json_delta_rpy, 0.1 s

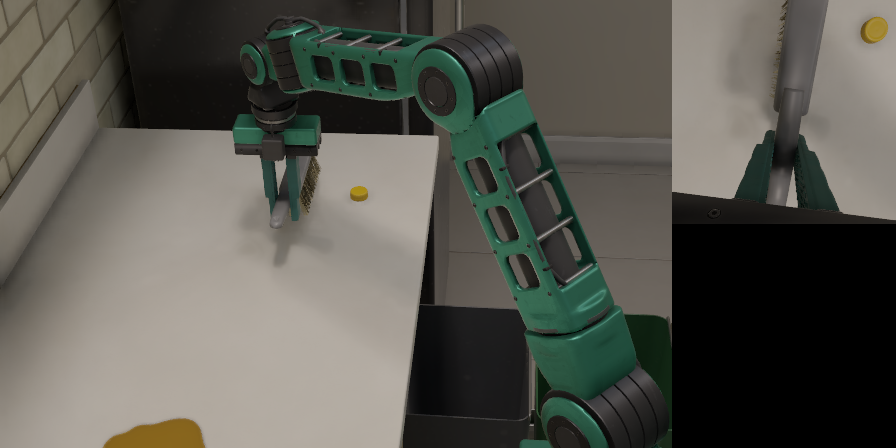R 739 -478 71, 0 0 -100, -100 0 0, 22. Camera 395 964 1083, 15 -80 -58, -99 -14 -6

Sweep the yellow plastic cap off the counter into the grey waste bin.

{"arm": {"position": {"x": -8.0, "y": -7.3, "z": -6.2}, "grip": 0.00}}
